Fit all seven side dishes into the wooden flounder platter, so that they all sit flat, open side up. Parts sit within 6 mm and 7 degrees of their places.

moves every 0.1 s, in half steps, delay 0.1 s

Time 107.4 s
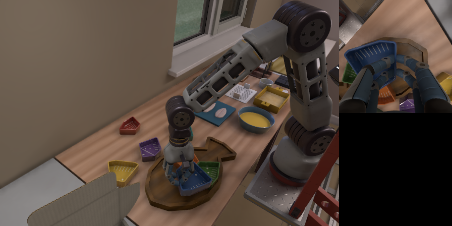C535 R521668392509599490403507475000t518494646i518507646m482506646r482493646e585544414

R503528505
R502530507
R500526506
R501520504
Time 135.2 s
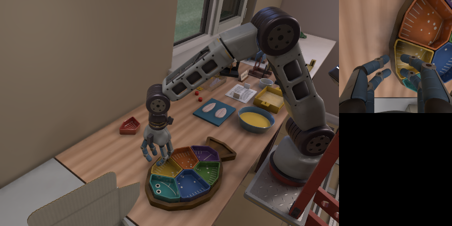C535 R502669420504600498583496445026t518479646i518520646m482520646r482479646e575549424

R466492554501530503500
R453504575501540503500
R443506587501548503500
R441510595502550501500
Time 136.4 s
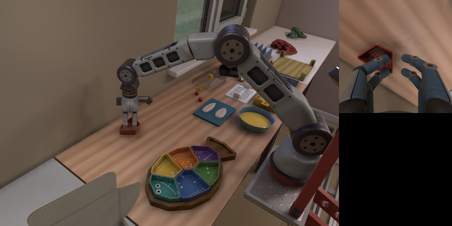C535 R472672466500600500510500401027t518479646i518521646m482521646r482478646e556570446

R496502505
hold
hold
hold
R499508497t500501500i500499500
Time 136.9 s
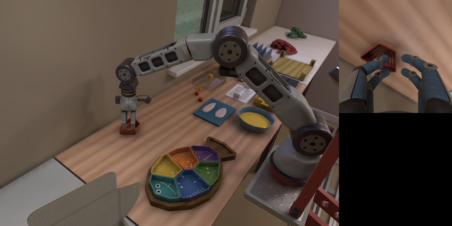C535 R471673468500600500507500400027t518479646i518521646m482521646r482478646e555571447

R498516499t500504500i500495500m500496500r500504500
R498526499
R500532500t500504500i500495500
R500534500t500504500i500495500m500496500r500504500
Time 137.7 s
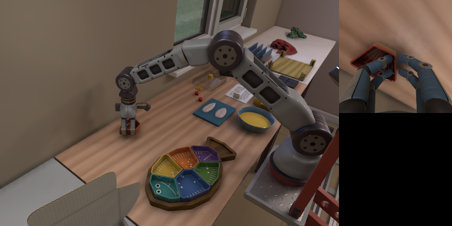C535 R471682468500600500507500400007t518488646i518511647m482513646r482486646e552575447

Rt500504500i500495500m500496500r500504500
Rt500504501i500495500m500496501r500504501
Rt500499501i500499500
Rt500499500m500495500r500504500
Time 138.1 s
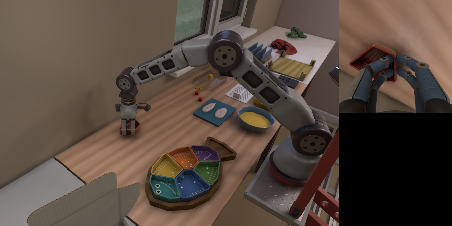C535 R471682468500600500507500400003t518490647i518509647m482509647r482490647e552575448

Ri500500499m500495499
Rt500515493i500480490m500482491r500518491
Rt500527485i500464477m500467478r500534478
Rt500533478i500456465m500457465r500544465
Rr500543466
R500492500r500542467
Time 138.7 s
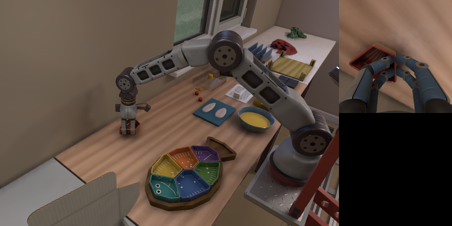C535 R471682468500600500507500400000t518493646i518506646m482506646r482492646e552575448

R500476500502500501500
R503452499
R505428497
R516422497502510501500
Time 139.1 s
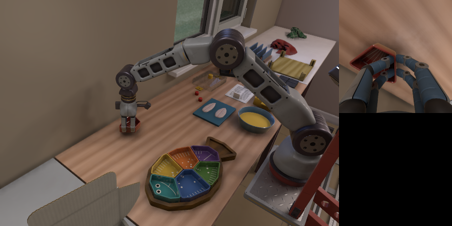C535 R471675467500600500507500400000t518493646i518506646m482506646r482492646e555571446

R533434494503522499500
R561458488503538499500
R585482485502552501500
R598494481502562501500
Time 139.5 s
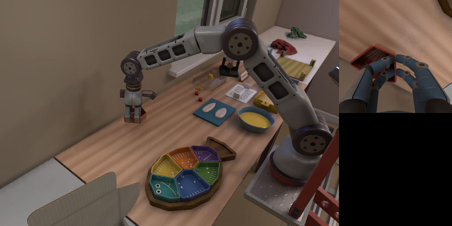C535 R480664466500600502486502401000t518493646i518506646m482506646r482492646e566559444

R605498479501566498500
R607498479501568498500
R607500479501568498500
R605500479501568498500
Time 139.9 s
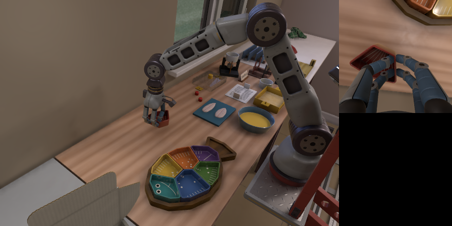C535 R503663462501600502441503419000t518493646i518506646m482506646r482492646e581547440

R605500479501568498500
R607500479501568498500
R607500479501568498500
R607504481500568500500
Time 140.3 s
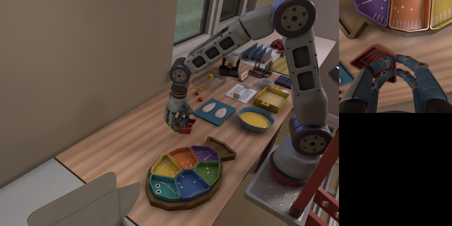C535 R526664457503600502409503458000t518493646i518506646m482506646r482492646e596538437

R605506481498568499500
R601508479498564499500
R594508481501558498500
R576506486501548498500
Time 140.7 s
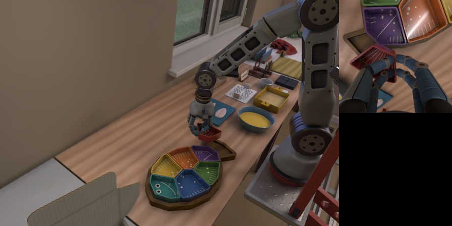C535 R548665453503600500400503505000t518493646i518506646m482506646r482492646e611533434

R551504491499532497500
R527502494498518499500
hold
R502498501
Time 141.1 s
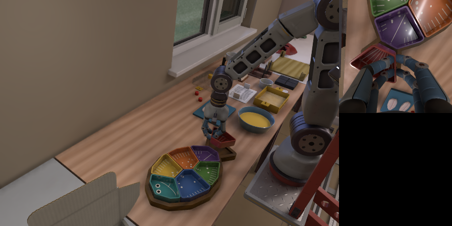C535 R558666451503600499404503527000t518493646i518506646m482506646r482492646e616532433

R500498500501500498500
hold
R498500499
hold
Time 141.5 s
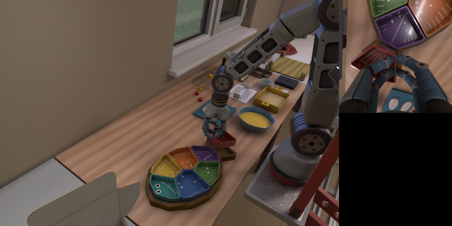C535 R558666451503600499404503527000t518493646i518506646m482506646r482492646e616532433

hold
hold
R503506503
R505512506499500502500
R503520503
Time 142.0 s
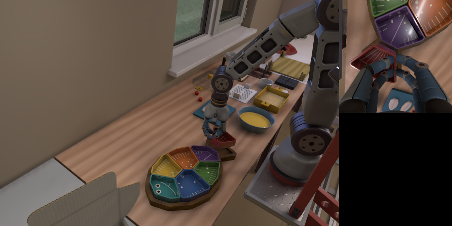C535 R558667452503600499404503527000t518493646i518506646m482506646r482492646e615532433

R500524500
R496528499
R494528498
R494524500
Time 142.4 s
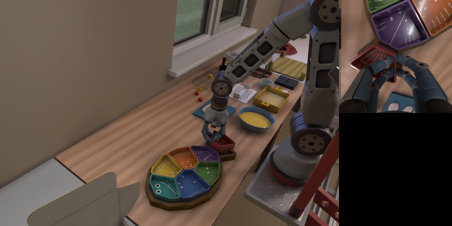C535 R558672452502600499404503527000t518493646i518506646m482506646r482492646e609534435

R496520499
R500516500
R500512500
R500508500i500457464m500459467r500541468
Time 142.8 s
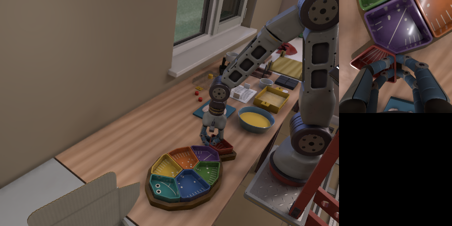C535 R558677452502600499404503527000t518493646i518506646m482506646r482492646e605535436

R500506500
hold
hold
hold
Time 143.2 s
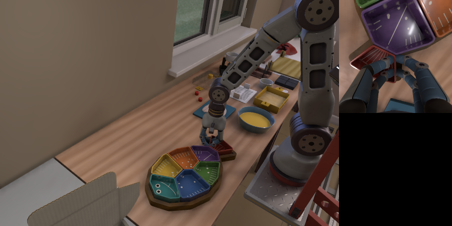C535 R557678452502600499404503527000t518493646i518506646m482506646r482492646e605535436

R500502500t500517491i500475486m500476487r500524487
Rt500501500i500499500m500499500r500501500
Rt500499500i500501500m500501500r500499500
R500498500
R500496500t500500499i500500499m500500499r500500499
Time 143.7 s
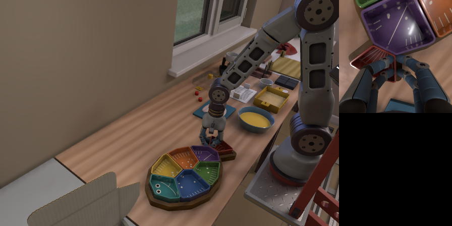C535 R557678452502600499404503527002t518491647i518508647m482509647r482490647e604535436

R500494500t500500499r500500499
R500486500t500496499i500504499m500504499r500496499
R500476500t500490500i500510500m500510500r500491500
R500454500t500487500i500513500m500513500r500488500
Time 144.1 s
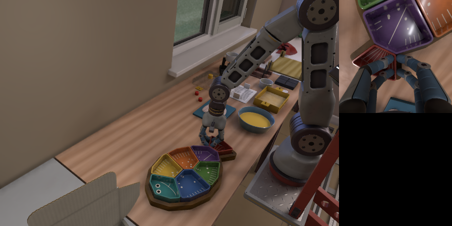C535 R557675452502600499404503527010t518486646i518512646m482512646r482486646e607534435

R500434500t500488501i500513501m500513501r500488501
R500412500t500489501i500512501m500512501r500488501
R500404500t500490500i500512500m500512500r500489500
R500410500t500493500i500509500m500509500r500492500
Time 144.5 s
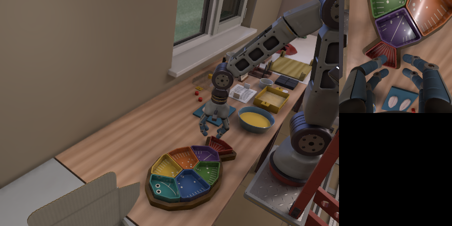C535 R557660452502600499404502527037t518473647i518526647m482526647r482474647e618532432

R500428500r500495500
R500450500
R500470500
R500488500
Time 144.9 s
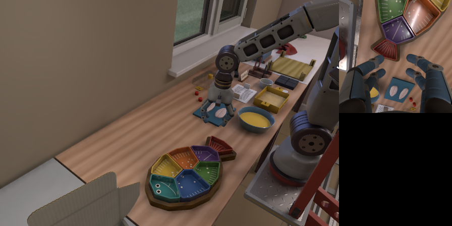C535 R558646452502600499404503527049t518468647i518532646m482533646r482468647e630530428

R500496500
hold
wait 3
R500502500
hold
